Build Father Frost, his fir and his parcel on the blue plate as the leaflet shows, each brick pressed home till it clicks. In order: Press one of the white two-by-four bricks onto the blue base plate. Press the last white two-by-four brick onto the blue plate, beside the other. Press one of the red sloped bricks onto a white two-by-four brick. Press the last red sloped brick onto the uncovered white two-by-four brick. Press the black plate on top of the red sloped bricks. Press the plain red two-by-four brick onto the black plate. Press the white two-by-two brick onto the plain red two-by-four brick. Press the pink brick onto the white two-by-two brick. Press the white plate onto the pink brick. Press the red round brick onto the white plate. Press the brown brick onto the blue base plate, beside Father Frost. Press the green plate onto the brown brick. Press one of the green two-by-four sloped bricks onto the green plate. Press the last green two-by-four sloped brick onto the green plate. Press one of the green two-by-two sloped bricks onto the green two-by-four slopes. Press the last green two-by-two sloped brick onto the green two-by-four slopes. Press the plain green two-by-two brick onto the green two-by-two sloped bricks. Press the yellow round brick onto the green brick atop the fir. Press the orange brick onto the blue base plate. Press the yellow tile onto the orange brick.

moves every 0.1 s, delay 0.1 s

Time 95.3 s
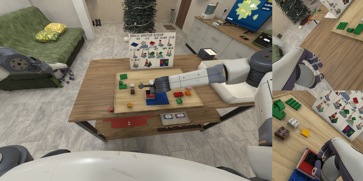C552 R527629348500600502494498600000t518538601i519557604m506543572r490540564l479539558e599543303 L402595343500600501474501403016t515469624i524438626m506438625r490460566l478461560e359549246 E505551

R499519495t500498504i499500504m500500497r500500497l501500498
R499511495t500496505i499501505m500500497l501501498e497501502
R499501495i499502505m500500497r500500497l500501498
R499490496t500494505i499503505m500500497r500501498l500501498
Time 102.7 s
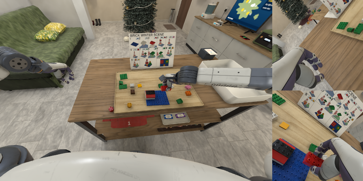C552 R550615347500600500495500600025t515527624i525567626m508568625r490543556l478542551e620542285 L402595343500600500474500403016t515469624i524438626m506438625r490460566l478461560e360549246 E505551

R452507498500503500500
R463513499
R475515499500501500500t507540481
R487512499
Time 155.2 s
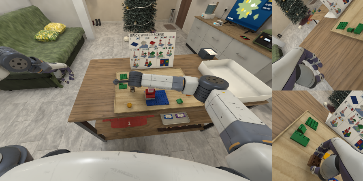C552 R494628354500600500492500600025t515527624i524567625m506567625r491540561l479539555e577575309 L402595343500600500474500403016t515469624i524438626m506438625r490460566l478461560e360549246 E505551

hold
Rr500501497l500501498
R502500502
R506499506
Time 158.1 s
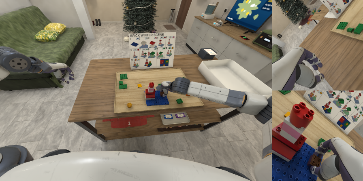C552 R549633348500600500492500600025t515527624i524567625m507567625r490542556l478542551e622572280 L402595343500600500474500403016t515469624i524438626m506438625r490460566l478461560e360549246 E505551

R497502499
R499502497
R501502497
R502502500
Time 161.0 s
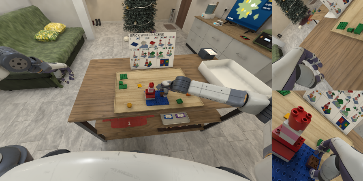C552 R549629347500600500492500600040t515519624i524574625m506573625r490540563l479539556e622570280 L402595343500600500474500403016t515469624i524438626m506438625r490460566l478461560e359549245 E505551

R500445500r500500502e504473502
R499446500l500500502e502474503
R499451500l500500502e499478504
R499463500r500500501
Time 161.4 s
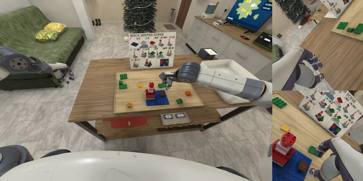C552 R549609347500600500492500600038t515520624i524574625m506573625r490540565l478539558e624561280 L402595343500600500474500403016t515469624i524438626m506438625r490460566l478461560e359549246 E505551

R500474500
R500486500
hold
hold
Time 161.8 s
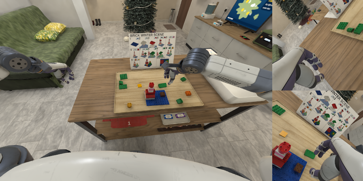C552 R549598347500600500492500600038t515520624i524574625m506573625r490540566l478539559e624556281 L402595343500600500474500403016t515469624i524438626m506438625r490460566l478461560e360549246 E505551

hold
B499500501
B500500511
B501499528
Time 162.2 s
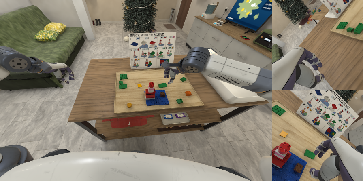C552 R549598347500600500492500600038t515520624i524574625m506573625r490540566l478539559e624556281 L402595343500600500474500403016t515469624i524438626m506438625r490460566l478461560e359549246 E505551

B500498545
B500498553
B500499550
B500499536
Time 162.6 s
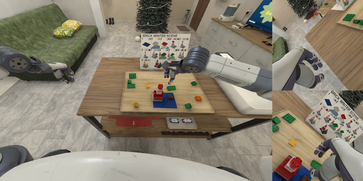C552 R549598347500600500492500600038t515520624i524574625m506573625r490540566l478539559e625556279 L402595343500600500474500403016t515469624i524438626m506438625r490460566l478461560e360549248 E505551

B500499517
R502501501
hold
hold
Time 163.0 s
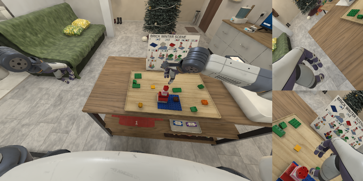C552 R549598347500600500492500600038t515520624i524574625m506573625r490540566l478539559e623556281 L402595343500600500474500403016t515469624i524438626m506438625r490460566l478461560e359549245 E505551

hold
hold
hold
hold
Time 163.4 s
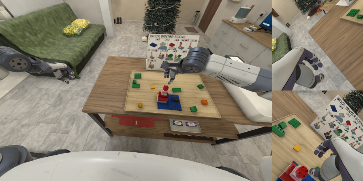C552 R549598347500600500492500600038t515520624i524574625m506573625r490540566l478539559e624556281 L402595343500600500474500403016t515469624i524438626m506438625r490460566l478461560e360549246 E505551

hold
Rt500497501i499504502m499496499
Rt500487502i497515502m499484488
Rt500476501i495523501m499472468
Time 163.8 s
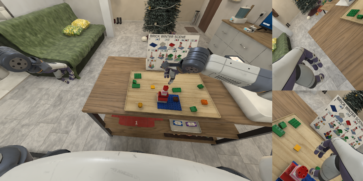C552 R549598347500600500492500600040t515518625i523577626m506570624r490540566l478539559e624556281 L402595343500600500474500403016t515469624i524438626m506438625r490460566l478461560e360549246 E505551

Rt500473498i494525497m500477458
Rt500480497i494517496m501489465
hold
Rm501500493
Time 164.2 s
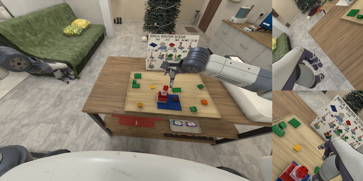C552 R549598347500600500492500600068t515490624i516602625m506544578r490540566l478539559e623556281 L402595343500600500474500403016t515469624i524438626m506438625r490460566l478461560e359549246 E505551

hold
Rt500502501i500499501
R497501503t500516501i500488501
R493503508t501516500
R485507519t501512500i500487495
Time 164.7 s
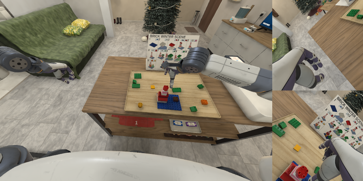C552 R549598347500600500492500600066t514491624i515600625m507544575r490540566l478539559e623556282 L402595343500600500474500403016t515469624i524438626m506438625r490460566l478461560e359549246 E505551

R476511530500501500500i500488487
R468517539500502500500i500494493
R464522543t500499497i500497492
R463526544500502500500t500504494i500499496e457511533
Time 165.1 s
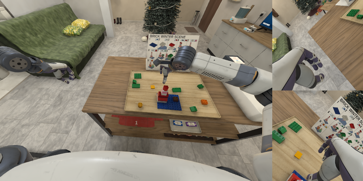C552 R540601357500600500493500600044t516504625i515582616m507544575r490540566l478539559e614558291 L402595343500600500474500403016t515469624i524438626m506438625r490460566l478461560e359549246 E505551

R463526544t500505493e454510531
R463526544501502500500t499504493e453511527
R464527544t499504492e451512524
R463527544t500504498i500497500
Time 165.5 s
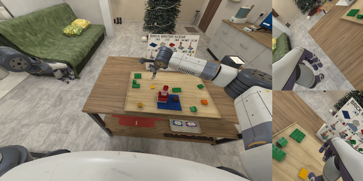C552 R527611374500600499495501600039t515509617i515581612m507544575r490540566l478539559e597562303 L402595343500600500474500403016t515469624i524438626m506438625r490460566l478461560e359549246 E505551

R463527544501502500500t501509501i501491499m500500497r500500498l501500498
R465526542t500501498i500499500m499500500r499500500l501500500
R467525540t500499496i500503500
R473522533501501501500r500500501
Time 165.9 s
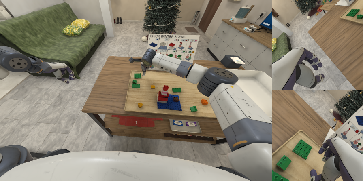C552 R513621391500600499497501600029t516516615i516576611m506544573r490540565l479539558e575567311 L402595343500600500474500403016t515469624i524438626m506438625r490460566l478461560e360549245 E505551

R481519523
R490513513501501500500
R497506506
hold
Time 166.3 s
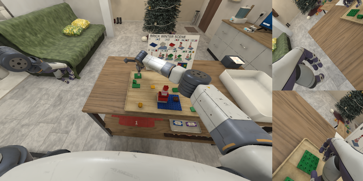C552 R505629400500600499498501600034t515513611i515581612m506544574r490540566l479539559e558570312 L403595343500600500474500403016t515469624i524438626m506438625r490460566l478461560e360549245 E505551

hold
R500500500
R500503500
R499513500
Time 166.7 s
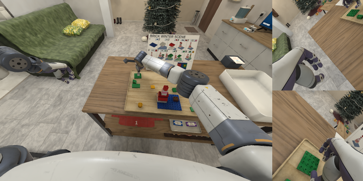C552 R504629401500600500498500600034t515513611i515581612m506544574r490540566l479539559e557571312 L402595343500600500474500403016t515469624i524438626m506438625r490460566l478461560e359549246 E505551

R499522500
R499525500
R499521500
R500513500
